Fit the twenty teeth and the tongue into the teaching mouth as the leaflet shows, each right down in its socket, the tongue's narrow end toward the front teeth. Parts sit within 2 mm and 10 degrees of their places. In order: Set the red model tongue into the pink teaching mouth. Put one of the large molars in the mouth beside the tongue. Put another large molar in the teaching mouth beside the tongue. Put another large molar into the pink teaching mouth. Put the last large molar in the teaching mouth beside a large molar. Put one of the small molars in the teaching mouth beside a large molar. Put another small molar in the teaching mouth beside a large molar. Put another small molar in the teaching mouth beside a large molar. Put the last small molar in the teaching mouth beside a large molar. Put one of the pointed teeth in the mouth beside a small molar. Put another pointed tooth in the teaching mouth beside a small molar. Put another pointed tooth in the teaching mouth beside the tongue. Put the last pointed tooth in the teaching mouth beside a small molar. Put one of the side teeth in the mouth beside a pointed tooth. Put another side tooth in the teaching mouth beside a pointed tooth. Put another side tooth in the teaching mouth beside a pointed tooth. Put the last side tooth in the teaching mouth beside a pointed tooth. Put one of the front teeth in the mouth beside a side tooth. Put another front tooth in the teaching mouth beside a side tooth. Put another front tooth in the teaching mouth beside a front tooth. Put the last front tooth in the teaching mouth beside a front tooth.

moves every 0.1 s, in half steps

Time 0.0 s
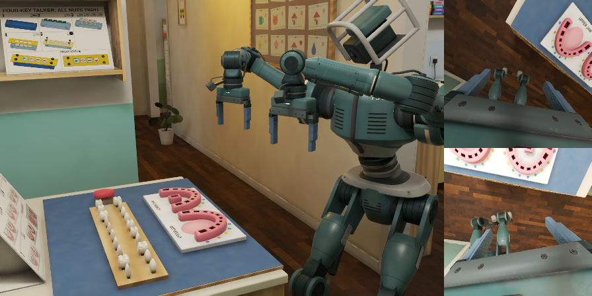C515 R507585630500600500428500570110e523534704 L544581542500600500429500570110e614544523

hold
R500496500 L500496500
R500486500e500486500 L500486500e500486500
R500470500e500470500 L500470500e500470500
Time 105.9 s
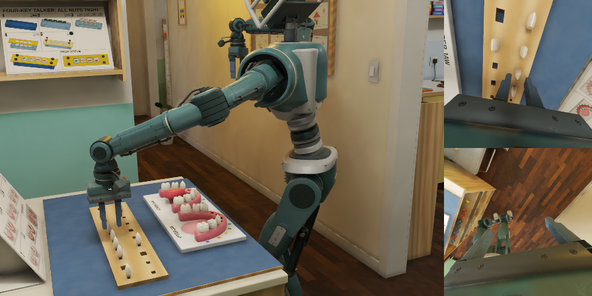C515 R516558760500600500535500594110e589506775 L422636541501600500407501463028e491551535

L500548500e484512512
L500536500
L500522500
L500510502
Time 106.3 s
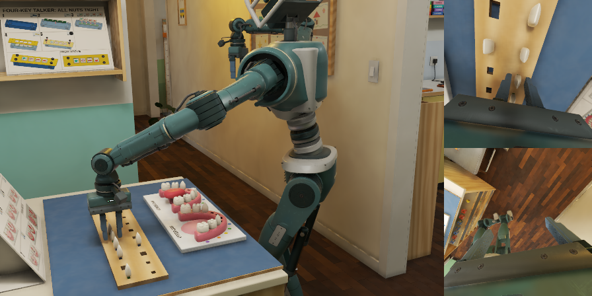C515 R516558760500600500535500594110e589506775 L422642541500600500407500463028e489553537

hold
hold
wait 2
L500500500500500500481
hold
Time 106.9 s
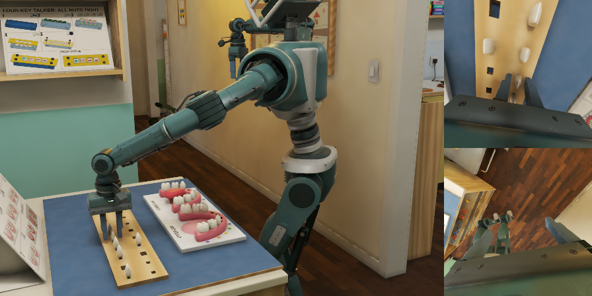C515 R516558760500600500535500594110e589506775 L422642541500600500407500463025e489553537

hold
hold
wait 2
L500500500500500500496
L500492500
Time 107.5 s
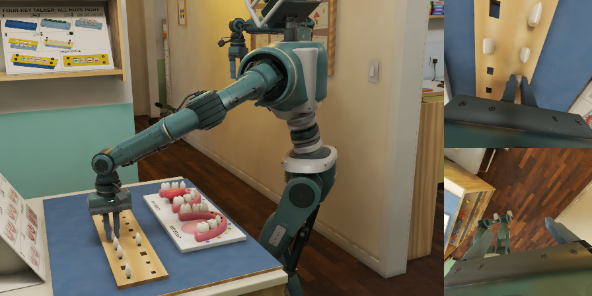C515 R516558760500600500535500594110e589506775 L422642541500600500407500463012e489553537

L500480500
L500452500
L504428500
L520422502500504500500
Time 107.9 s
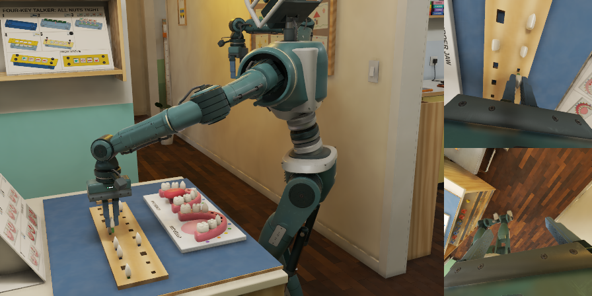C515 R516558760500600500535500594110e589506775 L422631541500600500407499463012e491549535

L540432507500510500500
L574458515500518500500
L604484521502524498500
L624498524502526498500e580448471
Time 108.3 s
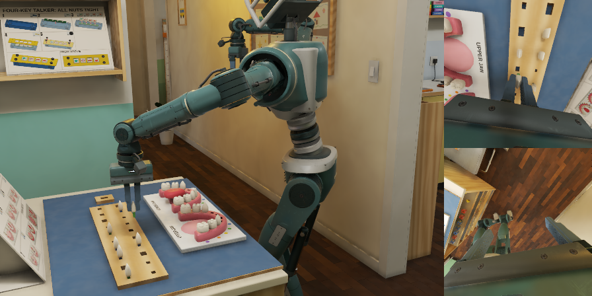C515 R516558760500600500535500594110e589506775 L437623544499600499403499475012e504539528

L630500526502528498500
L632502526502530500500
L632502526500530498500
L632502526500530498500
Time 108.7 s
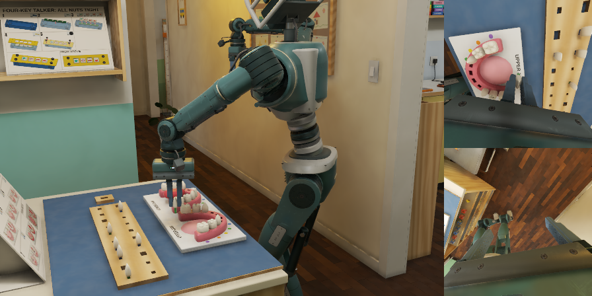C515 R516558760500600500535500594110e589506775 L468623551500600499400500499012e522526525

L630502526500530498500e570446507
L622502524502528500500e568452511
L606504523502524500500
L576512515500516498500
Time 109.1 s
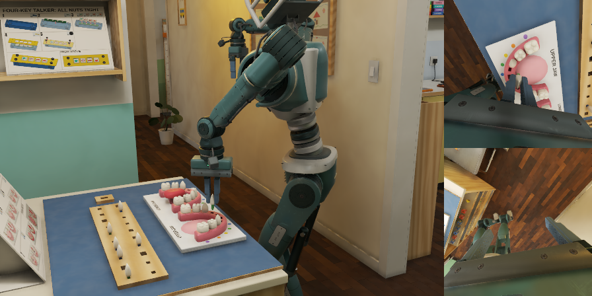C515 R516558760500600500535500594110e589506775 L493624556499600500402499518012e536515527

L542522507500510498500
L516530504
L504530500
L500520500
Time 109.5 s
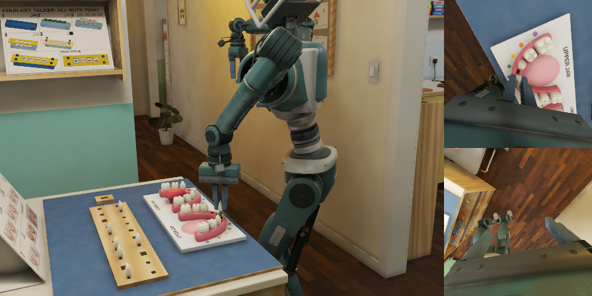C515 R516558760500600500535500594110e589506775 L496629557500600500402500521012e534516527

L500510500
hold
hold
hold
L500506500
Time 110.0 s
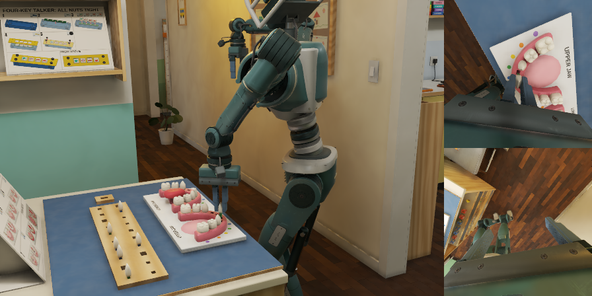C515 R516558760500600500535500594110e589506775 L496630557500600500402500521012e533517527

L500512500
L498516500
L498518500
L500520502
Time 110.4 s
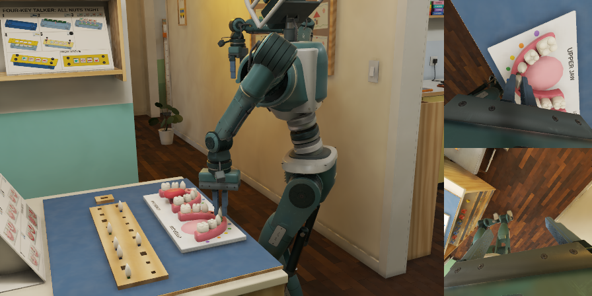C515 R516558760500600500535500594110e589506775 L496634557500600500402500521012e531519526

L500522502
L500520500
L500514500
L500508500
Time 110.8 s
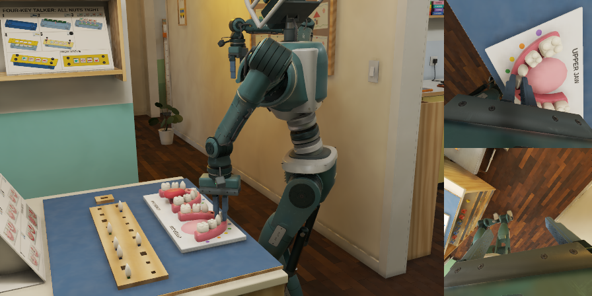C515 R516558760500600500535500594110e589506775 L496637557500600500402500521012e528522525

hold
L500504500
hold
L500504500500500500516
L500502500
L500496500
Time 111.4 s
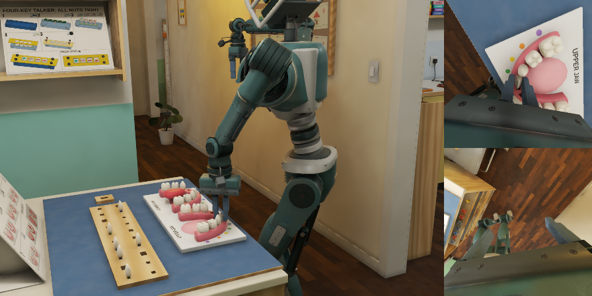C515 R516558760500600500535500594110e589506775 L496638557500600500402500521021e528522525

L500474500
L500454498e536472508
L492454490500498500500
L480466478500496500500
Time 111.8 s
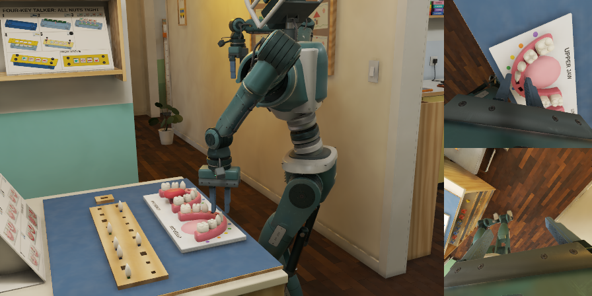C515 R516558760500600500535500594110e589506775 L496631557500600500402500521028e534517527

L455484449500490500500
L431496421500484500500
L415500403500478500500e482524492
L409500395500476500500e474534490
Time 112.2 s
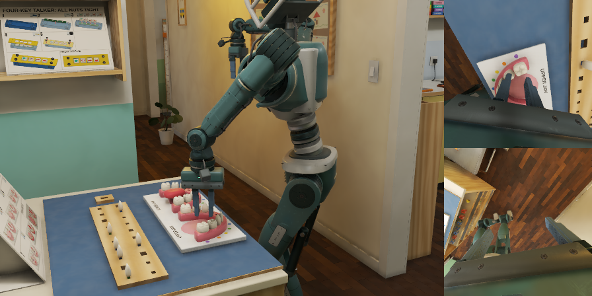C515 R516558760500600500535500594110e589506775 L485628544500600500401500512028e532518526

L405500391500474500500e464540490
L405500391500472500500e454544493
L405500391500470500500e442548497
L407502391498468500500e434554501
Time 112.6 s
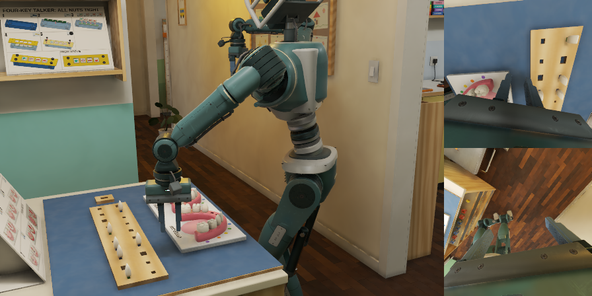C515 R516558760500600500535500594110e589506775 L462628517500600501401501488028e522528525

L415502401498470500500
L421504409498472502500
L435512423498476502500
L451524441498480500500
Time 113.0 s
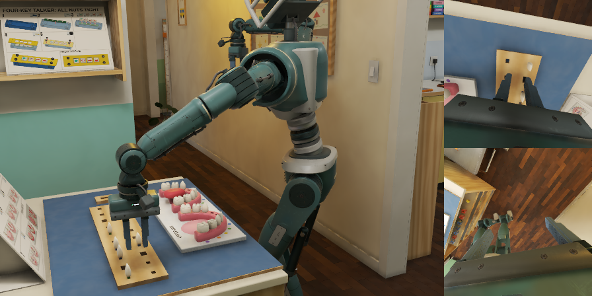C515 R516558760500600500535500594110e589506775 L447628499500600501405500470028e506540527

L472540464498488500500
L488554484498494500500
L498554494
L500544498
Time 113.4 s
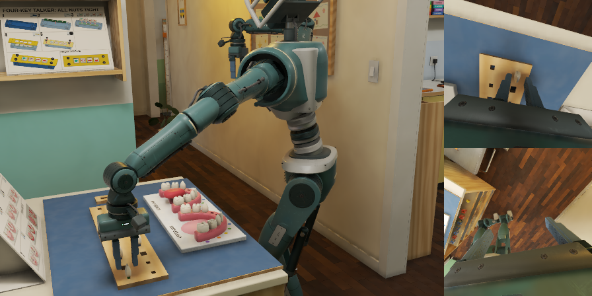C515 R516558760500600500535500594110e589506775 L442638493500600501407500463028e496549532

L502528498
L502514498
hold
hold
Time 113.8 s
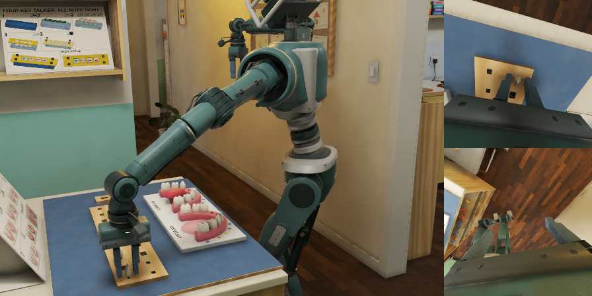C515 R516558760500600500535500594110e589506775 L442642493500600500407500463028e494551534

L500500500
hold
hold
L500500500500500500481
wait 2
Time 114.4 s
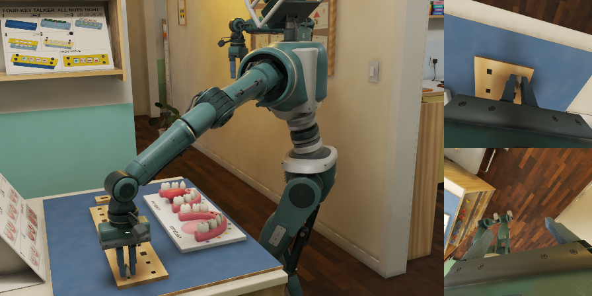C515 R516558760500600500535500594110e589506775 L442642493500600500407500463013e494551534

hold
hold
L498492500
L498478500500500500496
L498450500
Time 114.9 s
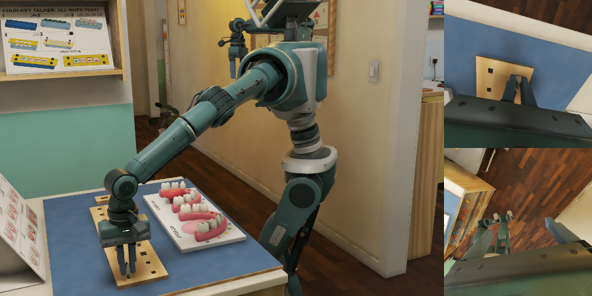C515 R516558760500600500535500594110e589506775 L442640493500600500407500463012e495550533

L502428504
L516424516500496500500
L530436534500492500500
L551462557500486500500
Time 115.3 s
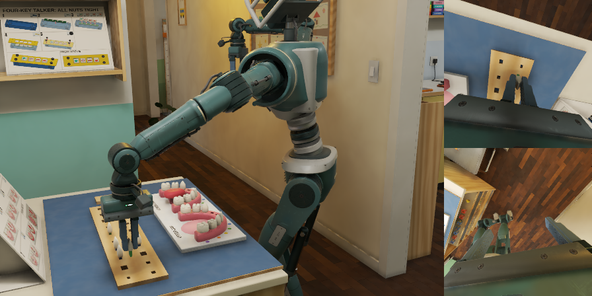C515 R516558760500600500535500594110e589506775 L445625496500600499408499460012e506539527

L567484579502482498500e582448481
L577496597502478498500e580454487
L581500607502474498500e570452495
L582502613502474498500e556452501
